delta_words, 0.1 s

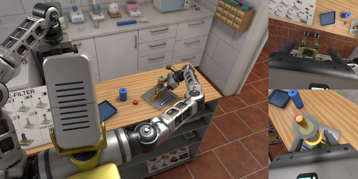R 172 851 923, -68 73 11, 15 0 99, 71. L -273 468 617, 0 100 0, 94 0 35, 110. Base. Camera 931, 1 68 73, 100 -1 0

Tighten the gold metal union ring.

R up 1 near 1 cw 10 close 20 L near 1 B500500500
